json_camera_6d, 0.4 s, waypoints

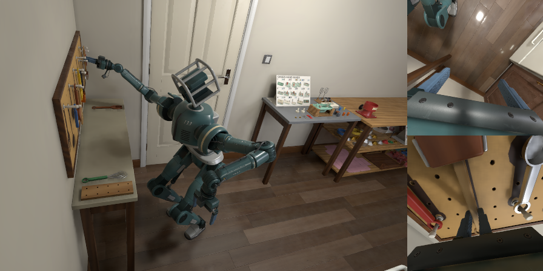R -775 -507 1607, -86 -17 -49, 32 56 -76, 15. L -2 355 1124, -15 83 54, 64 50 -58, 110. Base. Camera 961, 15 -83 -54
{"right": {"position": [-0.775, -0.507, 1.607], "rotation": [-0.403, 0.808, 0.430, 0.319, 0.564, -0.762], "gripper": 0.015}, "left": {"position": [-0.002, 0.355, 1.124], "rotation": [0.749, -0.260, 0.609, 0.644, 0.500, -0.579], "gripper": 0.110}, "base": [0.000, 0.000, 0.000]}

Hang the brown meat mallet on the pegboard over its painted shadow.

{"right": {"position": [-0.779, -0.504, 1.606], "rotation": [-0.403, 0.808, 0.430, 0.319, 0.564, -0.762], "gripper": 0.000}, "left": {"position": [-0.002, 0.355, 1.124], "rotation": [0.750, -0.260, 0.609, 0.644, 0.500, -0.579], "gripper": 0.110}, "base": [0.000, 0.000, 0.000]}
